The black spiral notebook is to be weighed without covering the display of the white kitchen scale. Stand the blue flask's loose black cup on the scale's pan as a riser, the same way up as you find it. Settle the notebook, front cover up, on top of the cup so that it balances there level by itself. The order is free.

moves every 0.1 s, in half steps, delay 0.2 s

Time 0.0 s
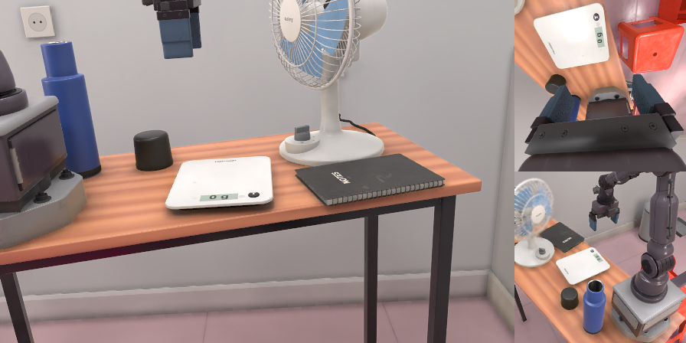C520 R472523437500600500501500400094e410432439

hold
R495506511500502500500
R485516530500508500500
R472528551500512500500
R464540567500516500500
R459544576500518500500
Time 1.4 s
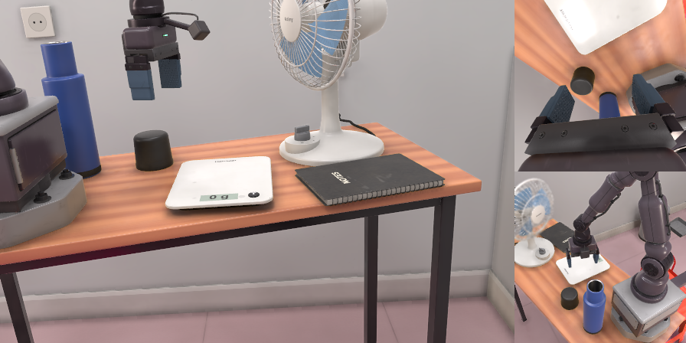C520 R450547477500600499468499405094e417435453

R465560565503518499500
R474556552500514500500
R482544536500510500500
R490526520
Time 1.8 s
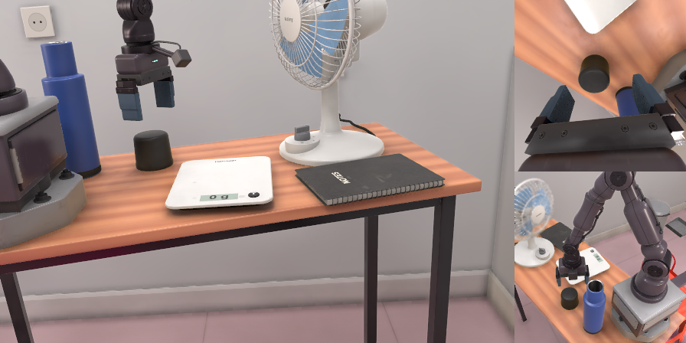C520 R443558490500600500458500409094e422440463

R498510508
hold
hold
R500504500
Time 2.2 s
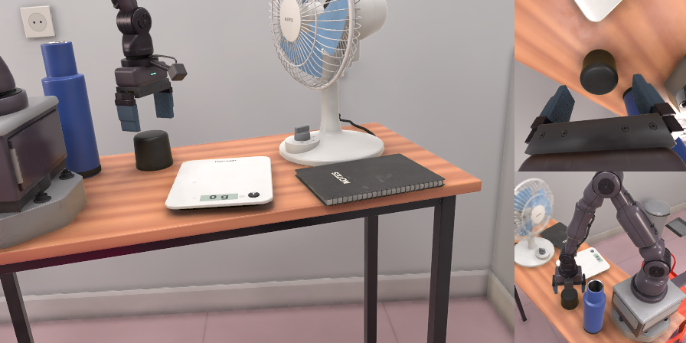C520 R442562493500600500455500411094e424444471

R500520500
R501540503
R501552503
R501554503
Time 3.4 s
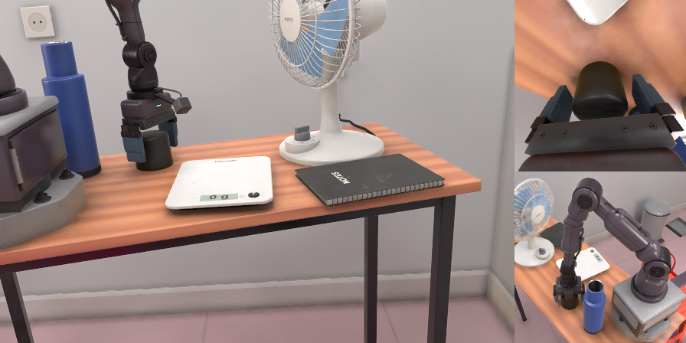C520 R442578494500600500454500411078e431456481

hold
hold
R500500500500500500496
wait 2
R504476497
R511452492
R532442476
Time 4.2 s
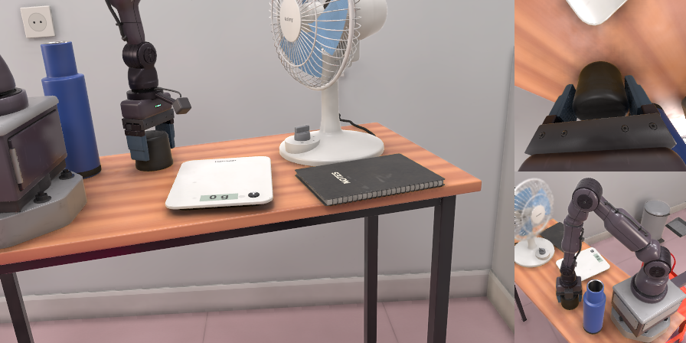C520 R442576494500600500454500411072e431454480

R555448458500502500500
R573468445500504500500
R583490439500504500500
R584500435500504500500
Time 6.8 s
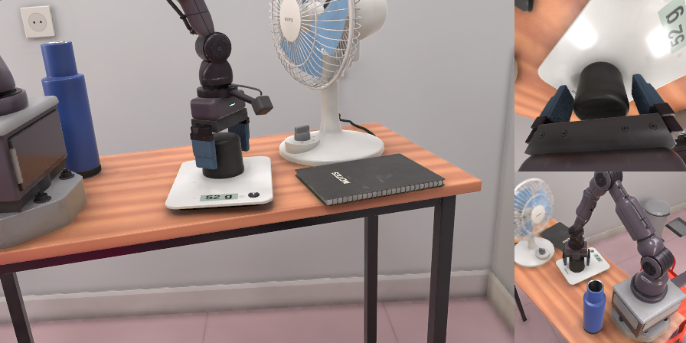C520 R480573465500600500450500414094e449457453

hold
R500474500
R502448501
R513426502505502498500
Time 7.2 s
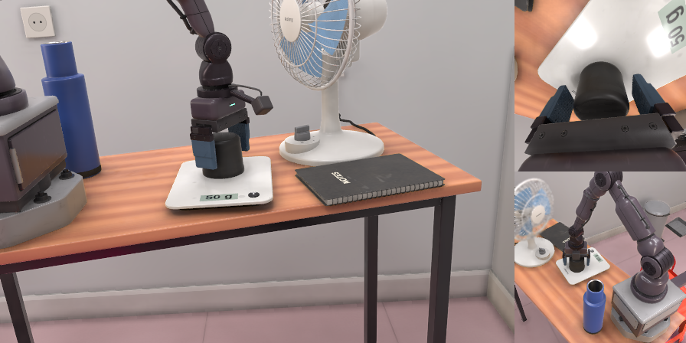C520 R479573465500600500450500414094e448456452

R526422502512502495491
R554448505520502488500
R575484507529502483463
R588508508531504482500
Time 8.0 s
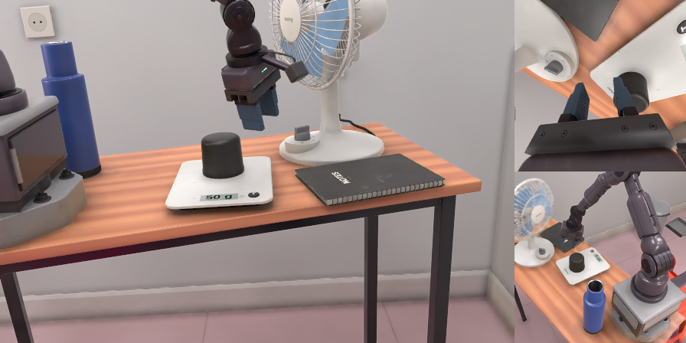C520 R502560468517595526449531420020e451458434

R539562520509500496489
R531556518506502496500
R524544514504502496500
R513524509
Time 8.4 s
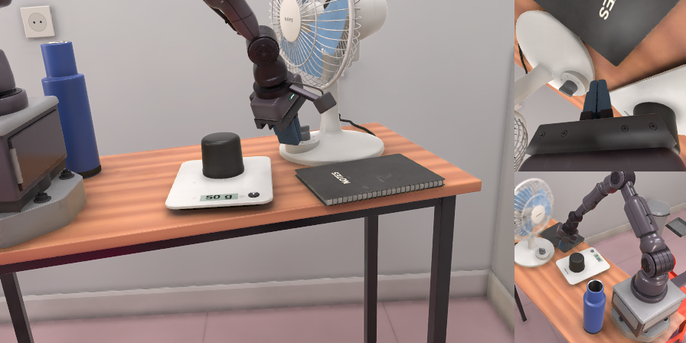C520 R511571472521592534450540423000e458469432

R504508502
hold
hold
R500510500
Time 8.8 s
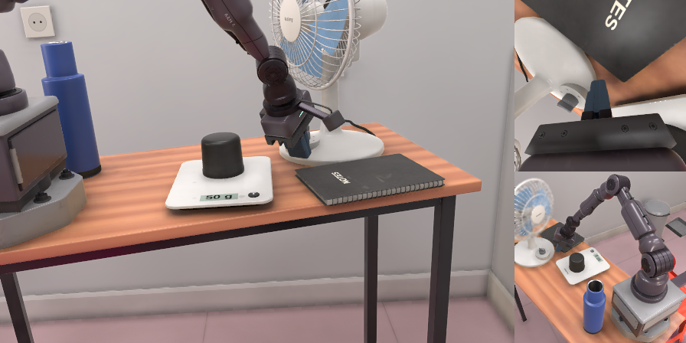C520 R514577474523591536451542424000e461475433

R500522500
R500526500
R498524499
R499514488500504500500
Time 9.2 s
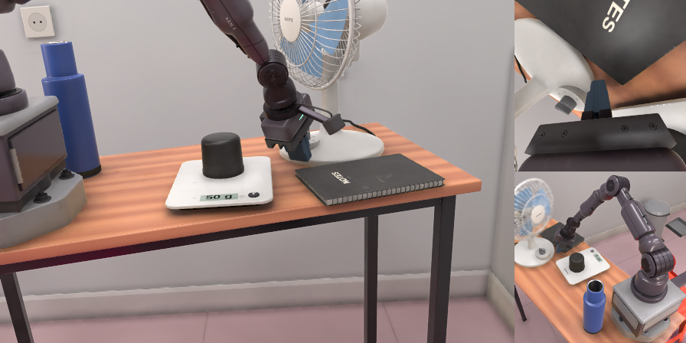C520 R514579474523591535450542424000e462477432

R501506476499508502500
R498502463496516503500
R495502457494526504500
R489502456495530506500
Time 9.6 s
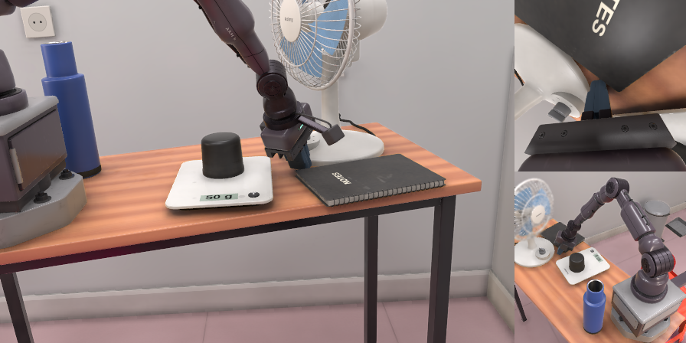C520 R514582472524591535449542425000e462478432

R488502453494532508500
R489502454495532506500
R489502459495530506500
R492502467496524504500
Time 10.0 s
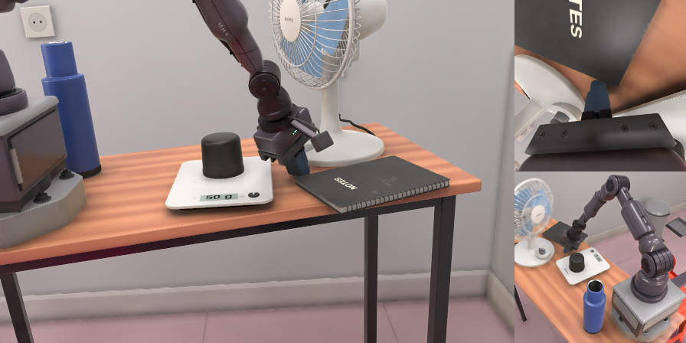C520 R512582462526593525431536438000e461474434

R495500475496516503500
R498500486497508501500
hold
hold
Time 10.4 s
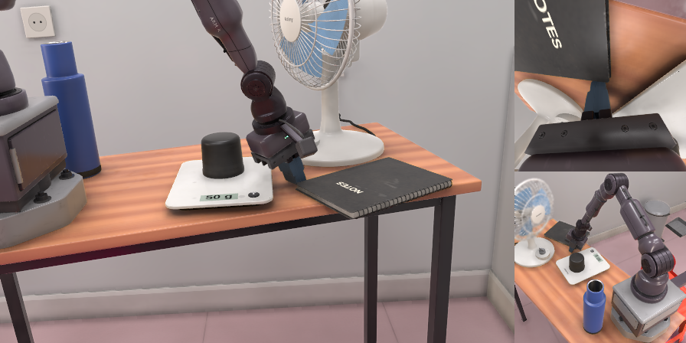C520 R510582455527594518421533448000e460472436

R499478502
R502456496504500497500
R514458473512494486500
R525472446521490472510
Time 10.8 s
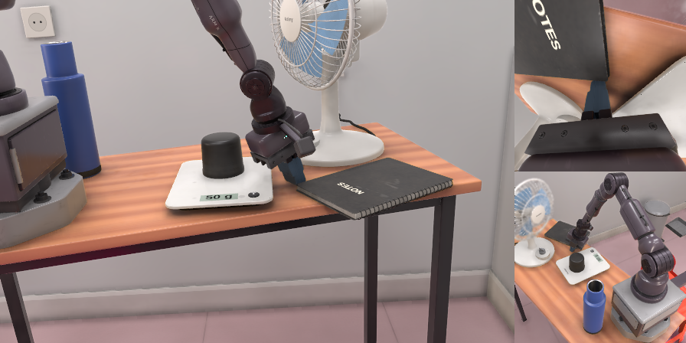C520 R510579455528594518421533448000e458468435

R530484432524488465509
R532488431528488463500
R533492429531488462509
R536492420533488461500
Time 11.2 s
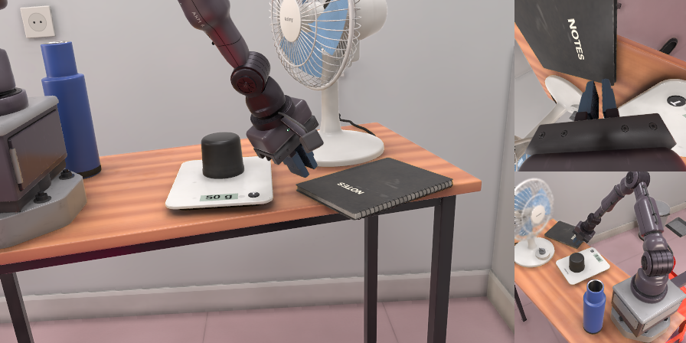C520 R515574444544584534433555449008e451476402

R532490424530488463519
R523492440522492473500
R517496457519494480500e458578468
R514498462517494484500e479548487
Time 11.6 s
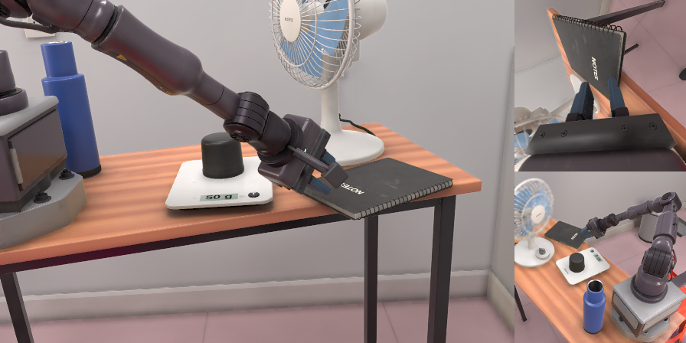C520 R522572429559560554456580460027e435503377

R515498461518494482509e493532496
R519502454524490474500e498550504
R523510446532488467509e504580515
R517528457538488465500e517598533
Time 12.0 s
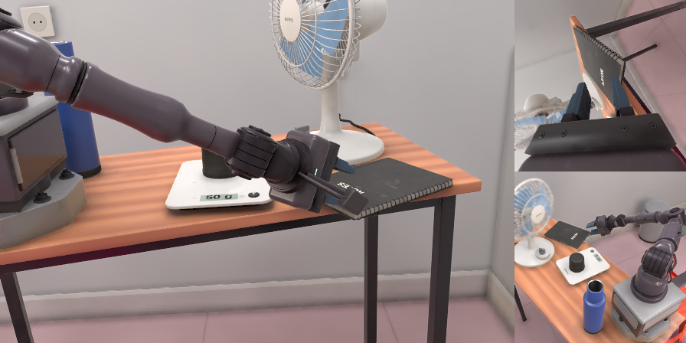C520 R526571420563543564469590470036e432514376

R509546478536488469500e533598555
R502548492529490474500e537584564
R499538497521492481500
R498524499512496490500
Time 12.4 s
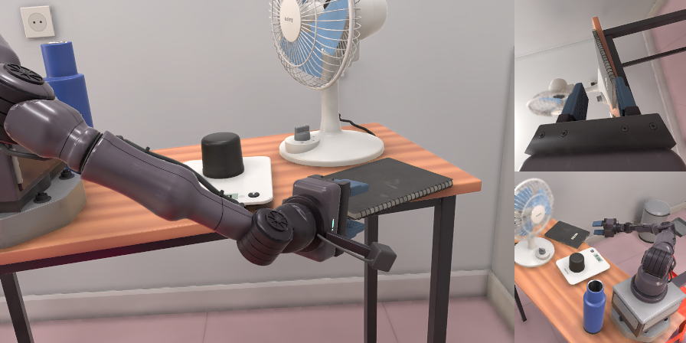C520 R529578412563510577493600493045e437533386

hold
hold
hold
R511500519
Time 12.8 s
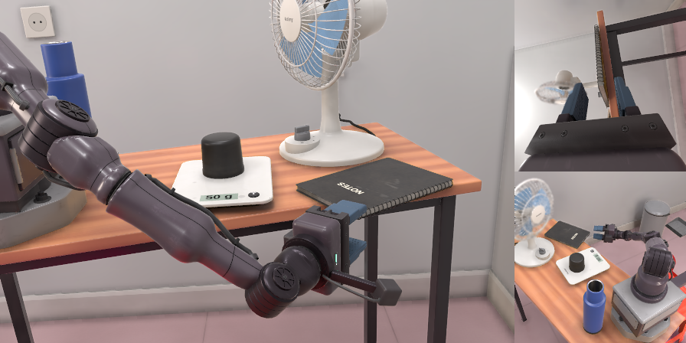C520 R528583412561500579500600501045e440539391

R518500540
R522500554
R524500555
R522500549
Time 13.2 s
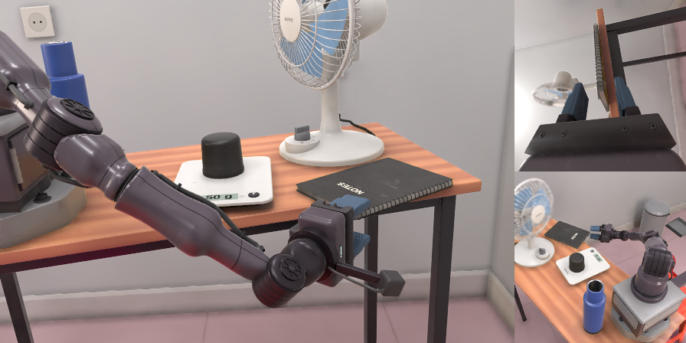C520 R531582419561500579500600500045e442539393

R515500537
R508500520
hold
hold
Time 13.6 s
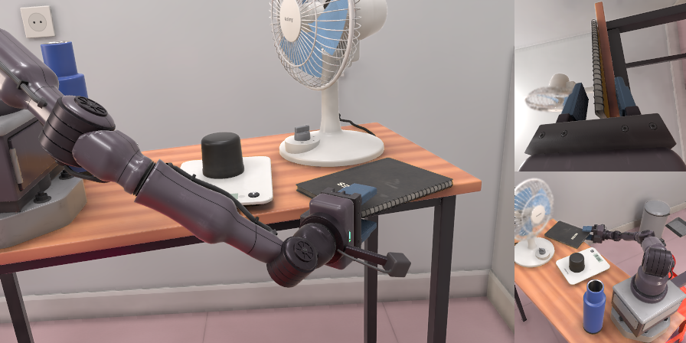C520 R535582427561500579500600500045e444539396

R500500500500500500460
R500500500500500500460
R500500500500500500466
hold
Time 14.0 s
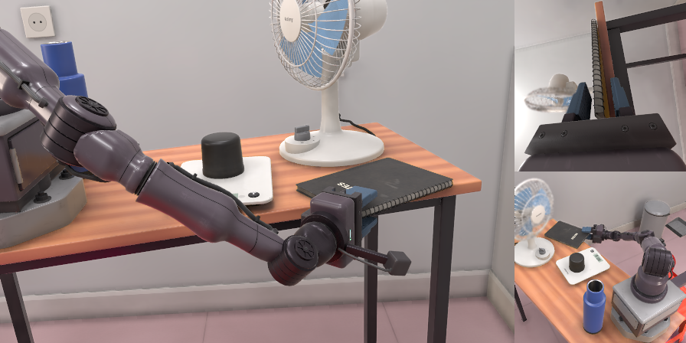C520 R535582427561500579500600500022e444539396

hold
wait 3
R496474500
R489444504
R482410504501500498500e472430432
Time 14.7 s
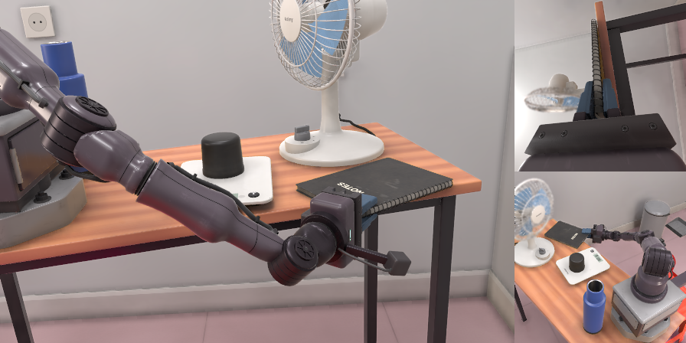C520 R535581428561501579499600500013e443538394

R470396510e473410435
R450404515e465402440
R427424524e455412446
R408452532e461416462
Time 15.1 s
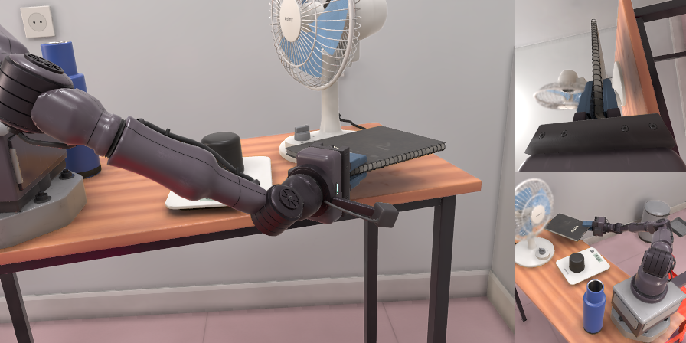C520 R528562429562501578500600499013e436519380

R394478536504500497500e479410480
R390494536e491416495
R391496535503502499500e495430502
R393498535e496444504
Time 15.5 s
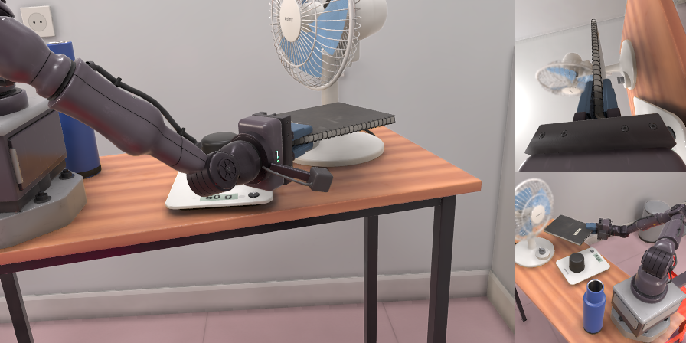C520 R507556436563501578500600499013e430501374

R392498537e501458507
R394500536e510468512
R402502534504500497500e521478517
R423508528e525496517
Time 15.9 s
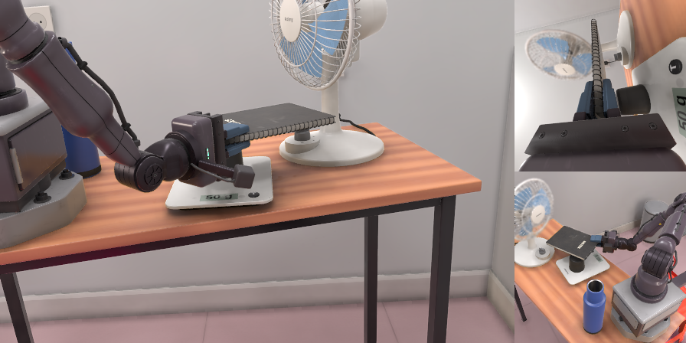C520 R486556442564502577499600499013e429492375

R447512520e525508513
R473510513e516512508
hold
hold
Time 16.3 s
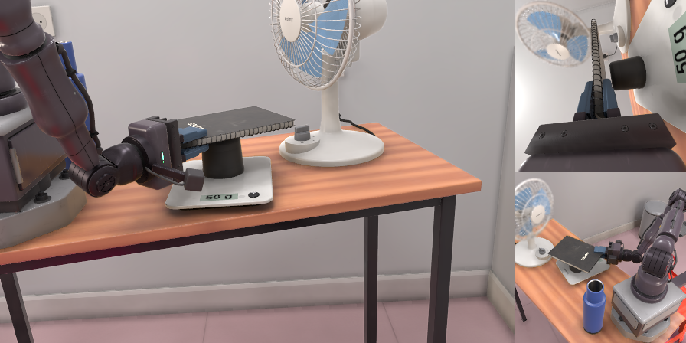C520 R472558447564501577499600499013e434490378

R500498500
hold
R500504500e507506504
R500512500e516512508
R500516500e518514509
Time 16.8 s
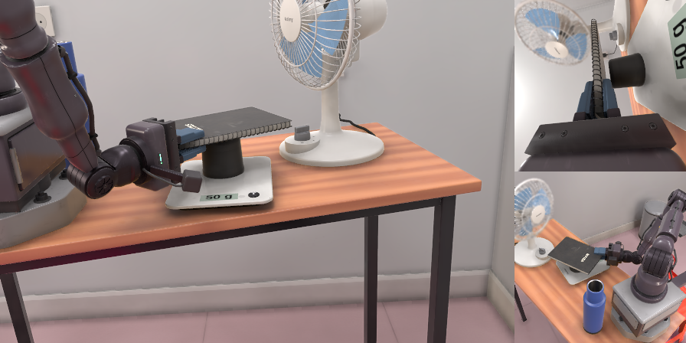C520 R471559447564501577500600499013e434490379

R500514500e516512508
R502508501503500499500e511508505
R500502500
hold
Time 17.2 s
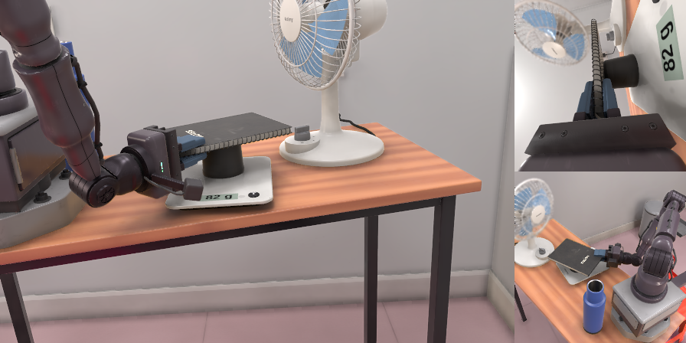C520 R471561447564499577500600501013e438492381

hold
R500502500497500501532
hold
R500502500500500500500
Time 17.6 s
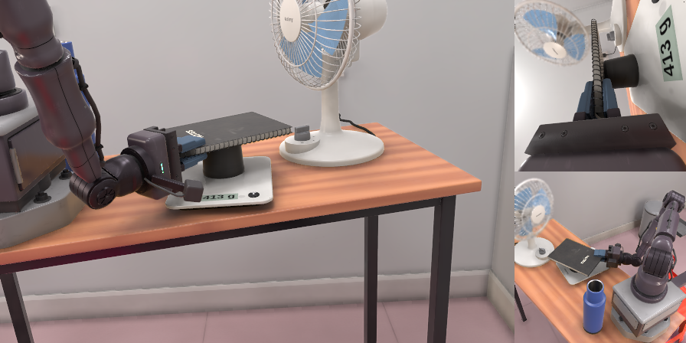C520 R471561447564500577500600500015e438492381

hold
hold
hold
R503500490e503494504
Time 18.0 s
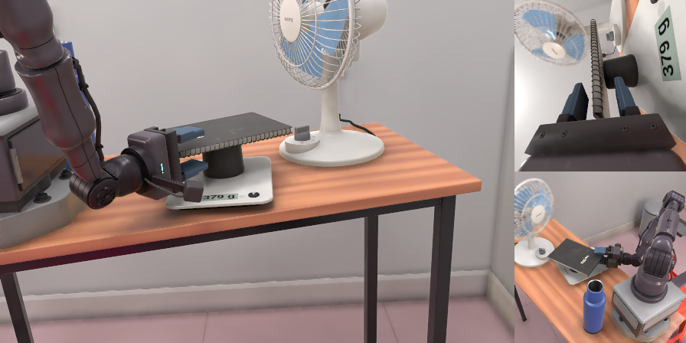C520 R471562447564500577500600500045e438492381

R505500471e510484512
R512500450e508478511
R518500429
R521494419e496476504
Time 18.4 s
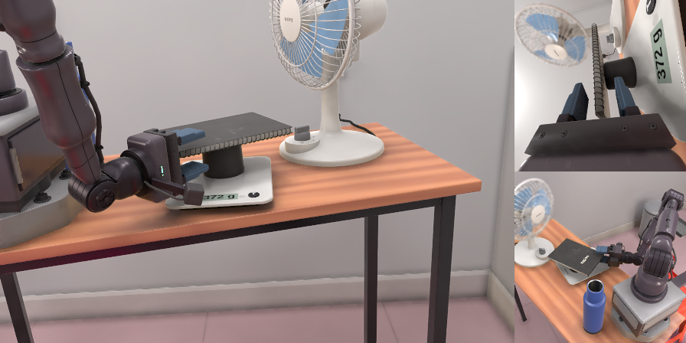C520 R472562443564500577500600500045e439491382

R520484416e501470512
R519466427500500500511e495458511
R515446445
R511442461500502500540
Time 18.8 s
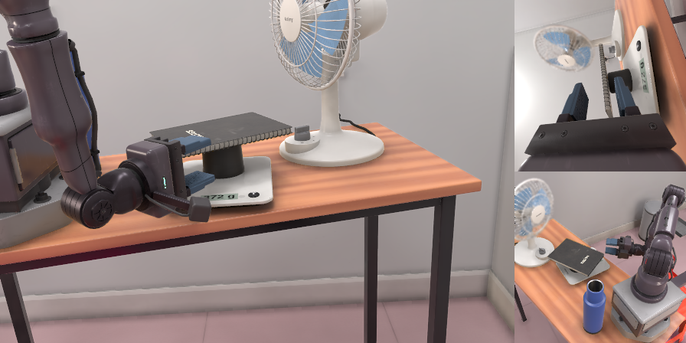C520 R477558424564500577500600500054e438483383

R505454476
R503472486
R501488494
hold
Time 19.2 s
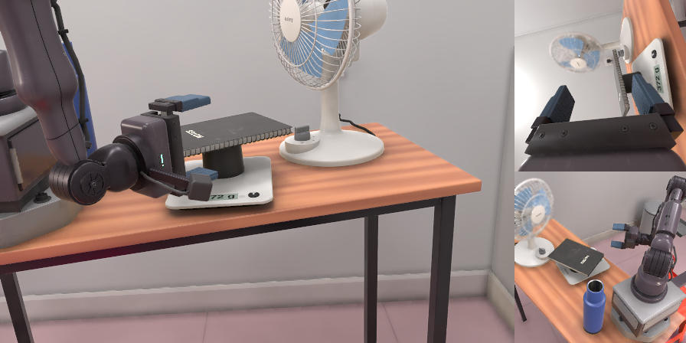C520 R478548418564500577500600500094e434474385

hold
hold
hold
hold
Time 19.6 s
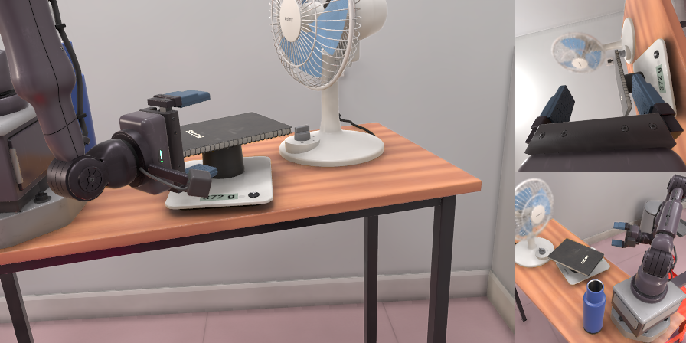C520 R478548418564500577500600500094e434474385

hold
hold
hold
hold
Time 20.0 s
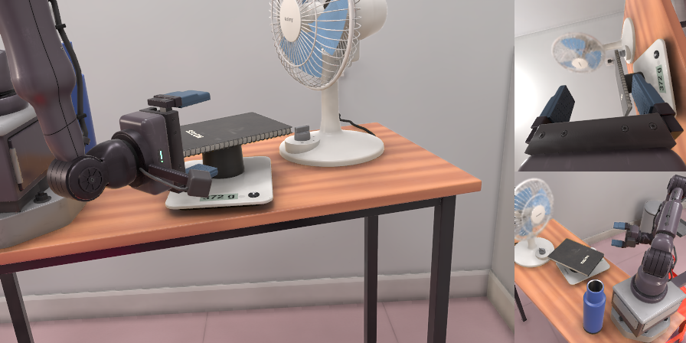C520 R478548418564500577500600500094e434474385

done
